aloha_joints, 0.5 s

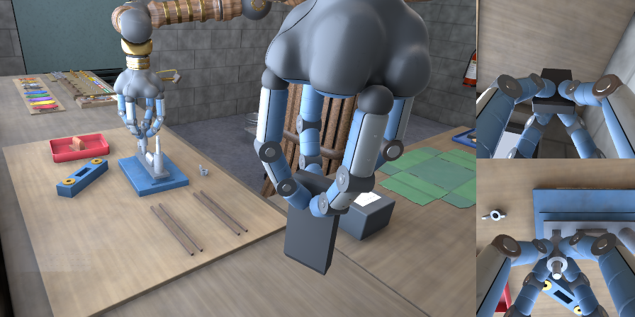R joints 28 81 -89 102 81 -92 33, 647 -21 987, 0 0 -100, 76 66 0, 17, tips 0 -18 179, 20 -1 179, 2 19 179, -18 0 178. L joints 8 99 85 54 -94 -100 -91, 744 682 1192, 0 -1 -100, -88 47 0, 17, tips 0 18 178, 17 3 177, -4 -18 178, -19 -4 177. Torso joints 357. Base. Camera 990 857 1362, -56 -70 -44, -80 60 7
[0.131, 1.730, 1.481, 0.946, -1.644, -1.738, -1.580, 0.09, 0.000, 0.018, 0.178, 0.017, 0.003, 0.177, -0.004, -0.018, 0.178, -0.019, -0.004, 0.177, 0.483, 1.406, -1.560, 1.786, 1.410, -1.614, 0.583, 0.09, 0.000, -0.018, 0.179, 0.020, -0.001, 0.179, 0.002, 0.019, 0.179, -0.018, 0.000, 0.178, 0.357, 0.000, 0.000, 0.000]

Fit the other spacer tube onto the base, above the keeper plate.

[0.130, 1.732, 1.480, 0.947, -1.645, -1.740, -1.581, 0.01, -0.003, 0.002, 0.169, 0.002, -0.011, 0.168, 0.011, 0.002, 0.166, -0.002, 0.011, 0.166, 0.487, 1.371, -1.599, 1.779, 1.364, -1.578, 0.579, 0.01, 0.000, -0.009, 0.174, 0.008, 0.000, 0.173, 0.002, 0.006, 0.172, -0.008, 0.001, 0.173, 0.358, 0.000, 0.000, 0.000]
